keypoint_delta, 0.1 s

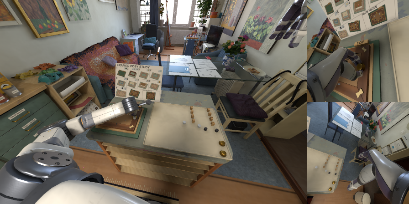R 373 55 339, 0 100 0, 42 0 91, 96, tips 15 -12 123, 21 106 124, 4 106 125, -13 107 122, -28 104 102. L -134 540 470, 1 100 0, 35 -1 -94, 21, tips 15 -28 124, 24 -65 125, 6 -64 125, -10 -40 66, -21 -39 60. Base. Head 25 41. Camera 599, 0 66 75, 100 0 0

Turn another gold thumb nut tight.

R500500500501501500501500500 L503500501504500509486499487t500501500i500504500m500505500r500500500l500500500 B500500500
